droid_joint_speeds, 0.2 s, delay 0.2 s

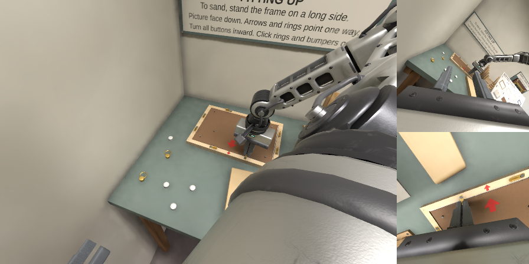R joints 18 101 -66 115 -102 43 -79, 231 -463 36, 0 0 -100, 98 20 0, 2. L joints -29 9 -7 124 92 -58 -52, 283 18 151, 36 -93 0, -78 -30 55, 49. Torso joints 485. Base. Head -47 46. Camera 95 -59 539, 47 -51 -72, -73 -68 0

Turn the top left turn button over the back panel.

[0.15, -0.03, -0.13, -0.02, -0.02, 0.02, -0.01, 0.83, 0.00, 0.00, 0.00, -0.02, 0.01, 0.00, -0.03, 0.56, 0.006, 0.000, 0.000, 0.00, 0.00, 0.00]
